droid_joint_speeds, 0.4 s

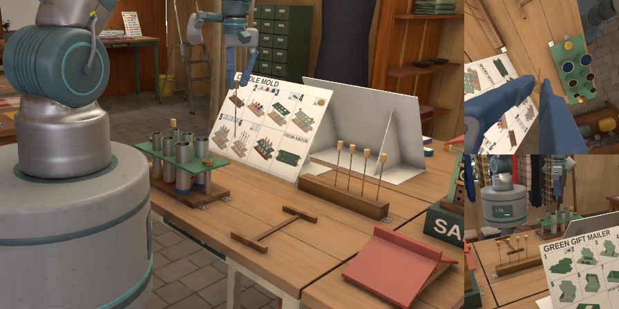R joints -40 30 98 0 53 -35, 463 356 297, 0 -1 -100, -96 27 0, 14. Torso joints 283. Base. Camera 60 -791 522, 31 89 -33, 95 -32 3

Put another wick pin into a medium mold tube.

[-0.36, -0.23, 0.21, 0.00, 0.02, 0.36, 0.87, 0.000, 0.000, 0.000, 0.000]
